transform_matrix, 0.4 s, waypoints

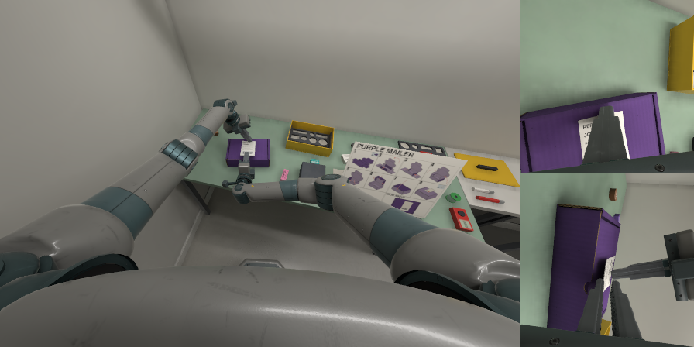R 682 100 98, 96 4 -27, 27 2 96, 12. L 808 99 89, 18 -37 -91, 4 -92 38, 0. Base. Head 3 57. Camera 126 5 806, 54 3 -84, 5 -100 0
right matrix: -0.041 0.274 0.961 0.682 0.999 0.017 0.038 0.100 -0.006 0.962 -0.274 0.098; gripper: 0.012
left matrix: 0.982 0.037 0.183 0.808 0.103 -0.923 -0.370 0.099 0.155 0.383 -0.911 0.089; gripper: 0.000
base: 0.000 0.000 0.000
head: 0.049 0.999

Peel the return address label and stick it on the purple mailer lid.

right matrix: -0.033 0.276 0.961 0.658 0.999 0.015 0.030 0.099 -0.006 0.961 -0.276 0.065
left matrix: 0.982 0.036 0.185 0.792 0.104 -0.923 -0.370 0.099 0.157 0.383 -0.910 0.086
